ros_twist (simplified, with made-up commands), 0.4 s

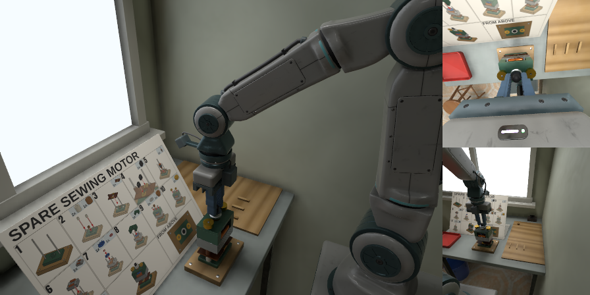R 414 28 173, 0 0 -100, -3 -100 0, 22. Base. Camera 173 511 626, 37 -79 -48, -90 -43 1

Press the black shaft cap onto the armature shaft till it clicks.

twist: {linear: {x: -0.008, y: 0.000, z: 0.063}, angular: {x: 0.00, y: 0.00, z: 0.00}}
gripper: {position: 0.022}
cmd_vel: {linear: {x: 0.000, y: 0.000}, angular: {z: 0.000}}
